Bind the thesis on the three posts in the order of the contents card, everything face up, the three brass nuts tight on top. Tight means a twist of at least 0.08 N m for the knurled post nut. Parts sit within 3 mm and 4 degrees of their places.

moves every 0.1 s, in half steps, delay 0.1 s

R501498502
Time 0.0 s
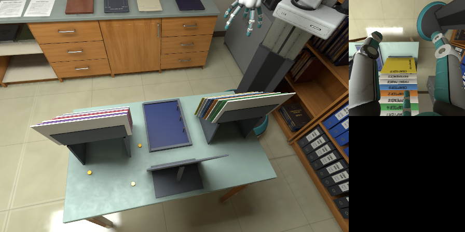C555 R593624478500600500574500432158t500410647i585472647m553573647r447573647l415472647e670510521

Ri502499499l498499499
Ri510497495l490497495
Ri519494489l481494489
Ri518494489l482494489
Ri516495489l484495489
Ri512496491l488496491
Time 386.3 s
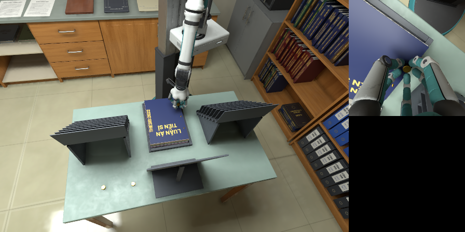C555 R524726427500600500600500502027t500478647i520494647m512517647r487518647l479494647e532570466

R501498502500396500500
R501498502500396500500t500502500i499500500m499499500r501499500l501500500
R501498502500396500500t500506500i495501500m497496500r503496500l505501500
R499500503498396501500
R498498501498424501500t500505500i495502500m497496500r503495500l505502500
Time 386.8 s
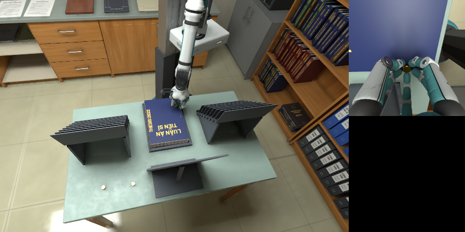C555 R524726427500600500555500584020t500482647i517494647m511515647r489515647l482494647e532570466

R498498501500466500500t500503499i497501499m498497499r502497499l503501499
Rt500506497i493502496m496494496r504494496l507502496
Rt500508495i489503493m493490493r507490493l511504493
R501498502t500508495m493490493l511504493
R501498502500526500500r507491494
R501498502500568500500m494491494
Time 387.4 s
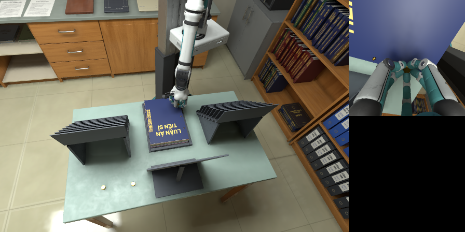C555 R524726427500600500544500590015t500485646i514495646m509513646r491513646l485496646e532570466

R501498502500596500500l510502495
R501498502500604500500
R501496502500604500500
R501496502500604500500
R500498500500604500500
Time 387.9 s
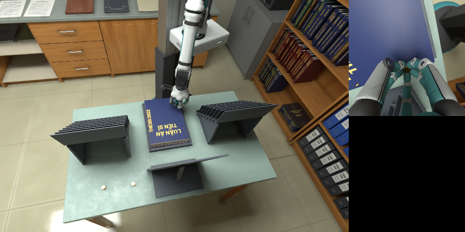C555 R524726427500600500595500532015t500485646i514494646m509512646r492513646l485496646e532570466

R500498500500604500500
R501496502498604501500
R499498503498604501500i491505494m493492494r505491494l510501494
R499498503500604500500
R500496500500604500500
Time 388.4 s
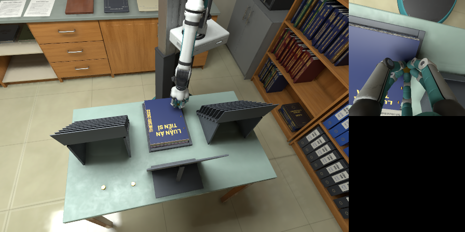C555 R524726427500600500574500433015t500485646i514495645m509512646r492513646l485495646e532570466

R500496500500604500500
R501496502499606498500
R499496503499606498500
R499496503500604500500
R501498502500604500500
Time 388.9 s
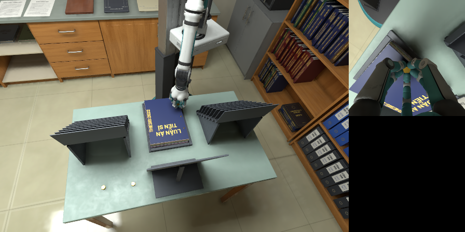C555 R524726427500600500485500401015t500485646i515495645m509513646r491513646l485495645e532570466

R501496502500604500500
R499496503500604500500
R501498502500604500500
R501496502500604500500
R499496503500604500500
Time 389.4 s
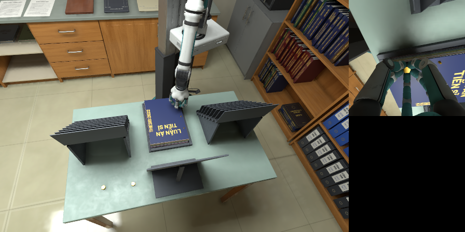C555 R524727427500600500410500456015t500485646i514495645m509513646r491513646l485495645e532570466

R499496503500604500500
R501496502500604500500
R501496502498604501500i491504495r505491494l510503495
R501496502498604501500t500505498i495502498m496494497r503494497l506502498
R501496502500604500500t500501500i499500500m499499500r501499500l501500500
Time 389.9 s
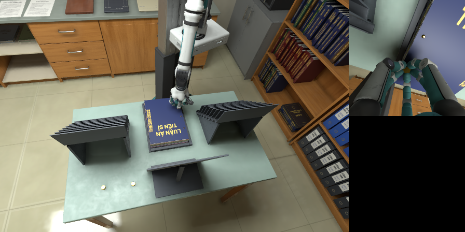C555 R524727427500600500413500550015t500485646i515495645m509513646r491513646l485495645e532570466

R501498502500590500500t500499500i500500499m500501500r500501500l500499500
R501498502500518500500i500500499l499499499
R499498503500442500500t500499499i501500499m500501499r499500499
R498498501500404500500t500499499r499500499l499500499
R501498502500396500500t500497500i503499500m502502500r498502500l497499500
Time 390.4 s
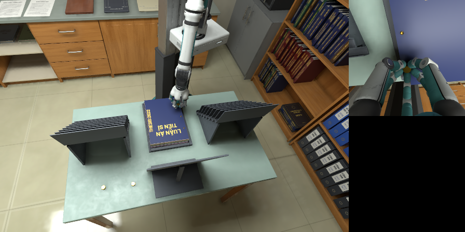C555 R524726427500600500423500563019t500482646i516495645m510514646r490514646l484494645e532570466

R501498502500396500500t500497500m502502500r498503500
R501498502500396500500t500498500i501500500r499502500
R498500501500394500500t500499500i501500500m501501500r499501500
R498500501500394500500t500499501i502500501m501501501r499501501l499500501
R499498503500396500500i502499501m501501501l499500501
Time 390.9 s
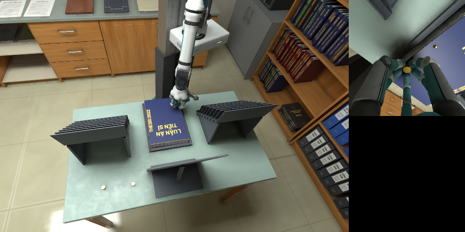C555 R524726427500600500402500480024t500480646i519494645m511516646r488516646l481493646e532570466

R501498502500396500500t500499500l499500501
R501498502500396500500t500499500m501501500l499500500
R500498500500396500500
R500498500500396500500
R499500503500396500500
